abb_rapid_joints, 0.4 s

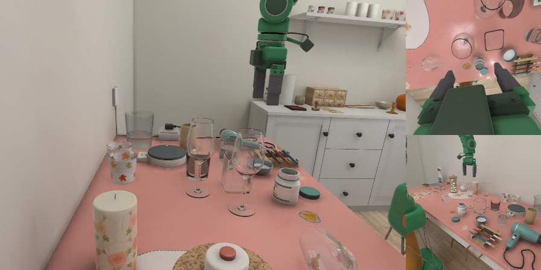R joints 20 4 0 25 -1 23 -21, 524 -180 310, -1 0 -100, 2 -100 0, 94. Camera 786 524 413, -15 -95 -28, -99 13 7
MoveAbsJ [20.2,4.5,0.4,24.9,-1.2,22.5,-21.0], vmax, fine, tool0;
g_MoveTo 94.0;

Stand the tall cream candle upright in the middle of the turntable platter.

MoveAbsJ [13.7,6.9,-1.1,22.3,2.7,22.9,-17.1], vmax, fine, tool0;
